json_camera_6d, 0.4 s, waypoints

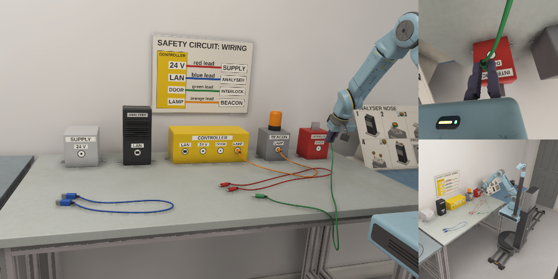R 483 -1 1320, -17 76 63, -96 1 -27, 11. Base. Camera 1230, 6 -97 -25
{"arm": {"position": [0.483, -0.001, 1.320], "rotation": [0.210, 0.654, -0.727, -0.963, 0.010, -0.270], "gripper": 0.011}, "base": [0.000, 0.000, 0.000]}

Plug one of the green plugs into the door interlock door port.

{"arm": {"position": [0.476, 0.025, 1.328], "rotation": [0.210, 0.654, -0.726, -0.963, 0.010, -0.270], "gripper": 0.000}, "base": [0.000, 0.000, 0.000]}
